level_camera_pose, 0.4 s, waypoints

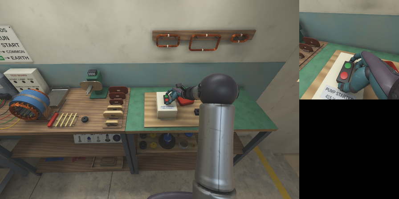R 118 621 658, -60 80 0, -3 -2 100, 45, tips 21 5 124, 18 86 125, 6 45 63, -10 43 56, -22 41 51. Camera 730, 0 69 73, 100 0 0
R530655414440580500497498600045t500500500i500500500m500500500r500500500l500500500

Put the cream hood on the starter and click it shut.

R529653414441580499498500600031t496524499i499480498l501499501
